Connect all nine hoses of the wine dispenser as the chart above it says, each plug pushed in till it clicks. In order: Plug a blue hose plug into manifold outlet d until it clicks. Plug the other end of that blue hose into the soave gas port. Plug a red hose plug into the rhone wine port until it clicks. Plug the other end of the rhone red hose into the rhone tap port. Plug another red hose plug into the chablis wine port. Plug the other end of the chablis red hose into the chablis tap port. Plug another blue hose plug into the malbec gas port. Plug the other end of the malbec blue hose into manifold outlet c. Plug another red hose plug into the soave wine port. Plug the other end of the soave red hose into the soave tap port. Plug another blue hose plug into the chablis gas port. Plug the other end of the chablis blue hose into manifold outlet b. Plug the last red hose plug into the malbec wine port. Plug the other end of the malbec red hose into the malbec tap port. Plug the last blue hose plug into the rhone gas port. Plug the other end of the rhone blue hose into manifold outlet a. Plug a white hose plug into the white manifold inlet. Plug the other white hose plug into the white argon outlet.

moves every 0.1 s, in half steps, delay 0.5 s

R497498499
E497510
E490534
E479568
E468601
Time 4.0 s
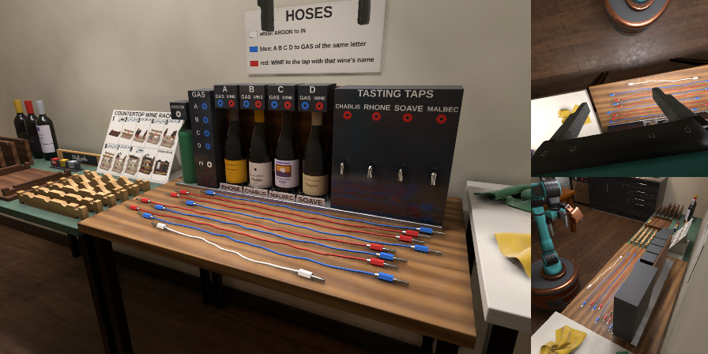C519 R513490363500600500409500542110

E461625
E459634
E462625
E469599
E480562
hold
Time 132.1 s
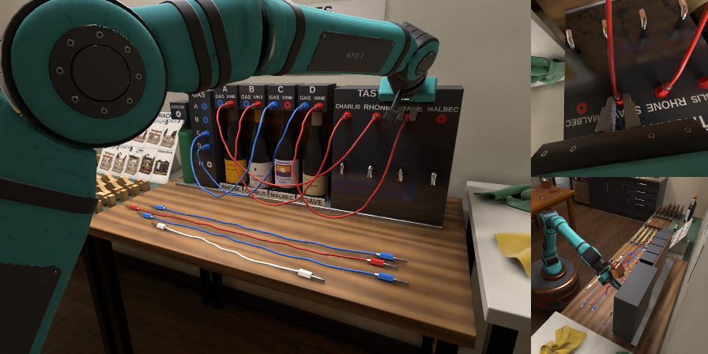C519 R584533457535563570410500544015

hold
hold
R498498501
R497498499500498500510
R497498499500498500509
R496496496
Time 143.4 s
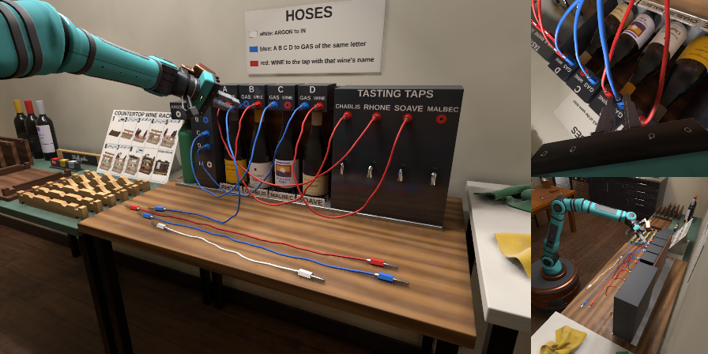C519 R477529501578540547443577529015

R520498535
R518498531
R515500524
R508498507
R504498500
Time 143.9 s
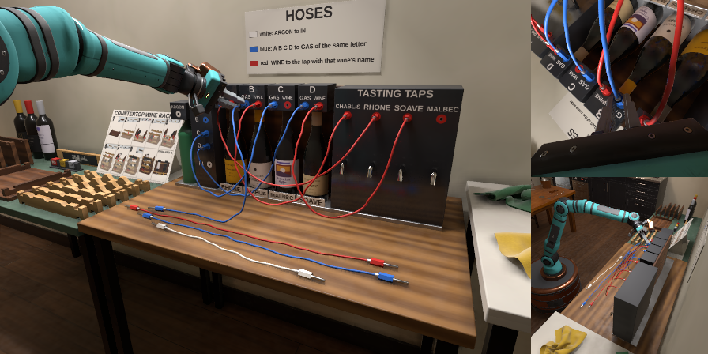C519 R479528506578541547442576529015

hold
hold
R504498498
R504498498502498499510
R503498496502498499509
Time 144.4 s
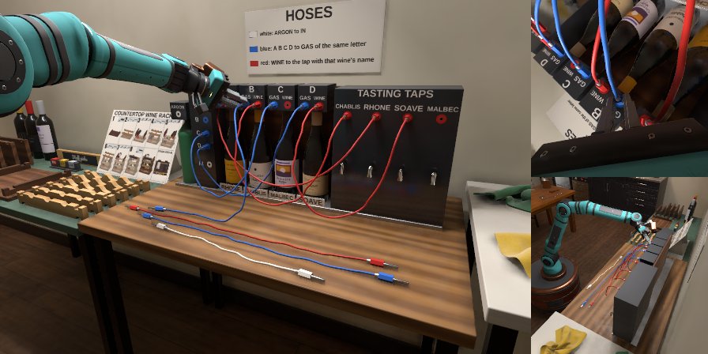C519 R481528510578541546443576529015

hold
hold
R498494492
R491488478504500507500
R479480455507500514500
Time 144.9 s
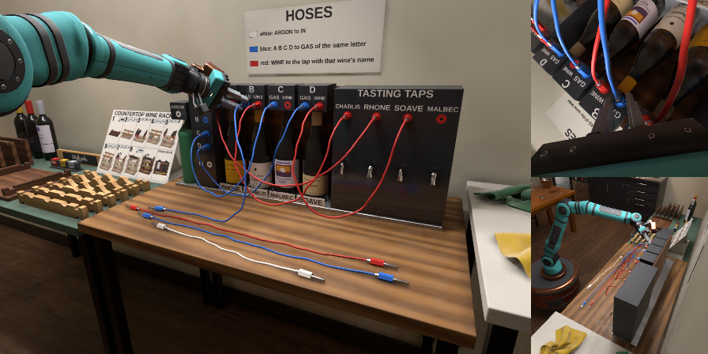C519 R481529510578541547442576529024

R464466424511500526500
R449460400515500533500
R435460385516496539500
R423466380516490541500
R412478387515480539500
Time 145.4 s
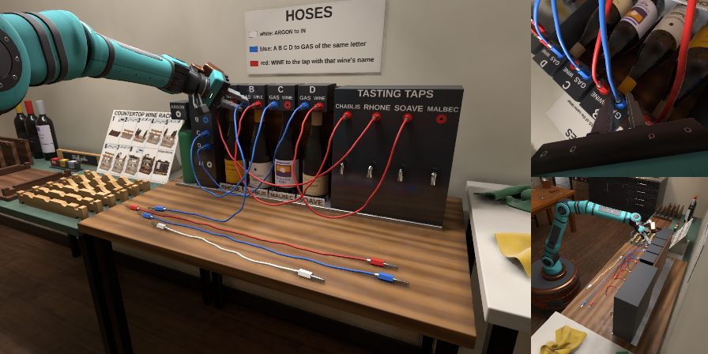C519 R480528508578541548441575530024

R405490399513470536500
R403504419509462529500
R402516436505456524500
R405528449503452522500
R409538460501450520500
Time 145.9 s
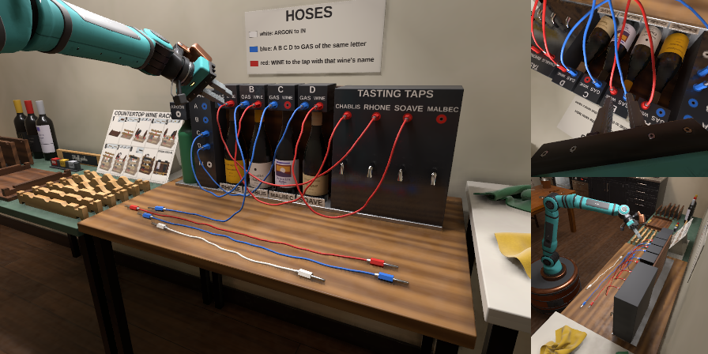C519 R469522488565553555425557535024

R415546470502450520500
R419554480500450520500
R425566492499450520500
R430574501498450520500
R435582511497450518500
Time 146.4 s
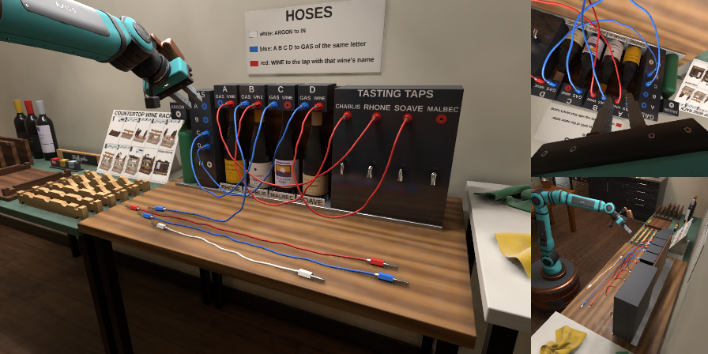C519 R449524473537559571409540514024

R437590517497450518500
R440592522496450518500
R439594524494450519500
R440594525493450519500
R441594524492450518500
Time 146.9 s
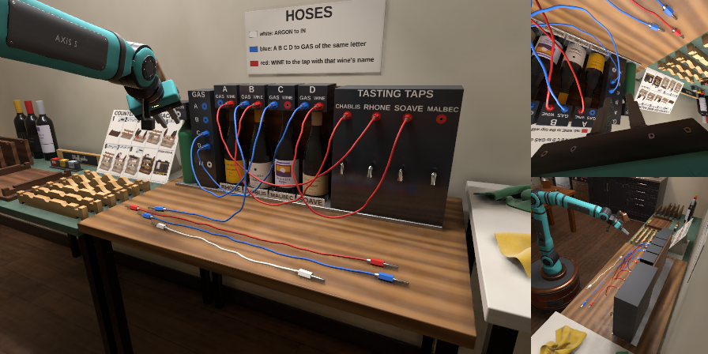C519 R433536471503563578405527482024

R440596523489450517500
R443596524489450514500
R448596524488448513500
R456596528490448512500
R471596533490448510500
